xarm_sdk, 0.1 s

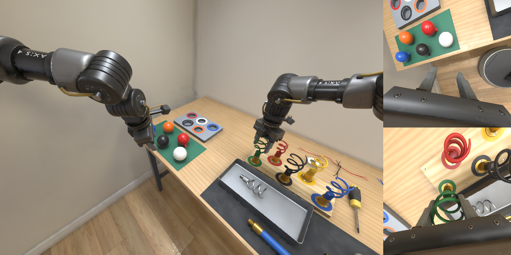R 614 -277 124, 0 0 -100, -89 -45 0, 53. L 507 179 221, 33 -7 -94, -91 -30 -30, 48. Base. Camera 137 6 582, 79 6 -61, 8 -100 0
right.set_servo_cartesian([613.9, -276.5, 124.3, -179.8, -0.2, -63.0])
right.set_gripper_position(412)
left.set_servo_cartesian([507.4, 178.8, 220.9, -162.6, -9.2, -74.3])
left.set_gripper_position(368)
base.move(0.0, 0.0, 0.0)

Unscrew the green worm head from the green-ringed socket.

right.set_servo_cartesian([613.0, -275.7, 125.1, -179.8, -0.1, -31.0])
right.set_gripper_position(314)
left.set_servo_cartesian([507.1, 179.2, 221.0, -162.6, -9.2, -74.3])
base.move(-0.1, 0.0, 0.0)
